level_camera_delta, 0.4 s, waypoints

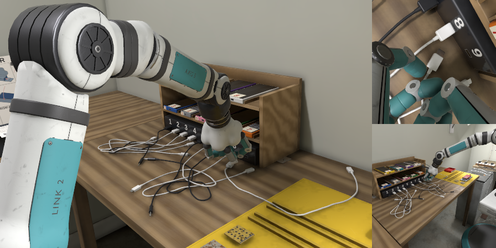R 82 425 879, 17 89 42, 69 20 -70, 21, tips 0 -28 133, -21 7 90, 9 10 130, 14 1 115, 9 -9 116. Base. Camera 459, -2 34 94, 100 7 0

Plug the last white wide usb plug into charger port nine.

R506531513501501501496t500500500i501500503m496496495r499495495l502505495 B500500500
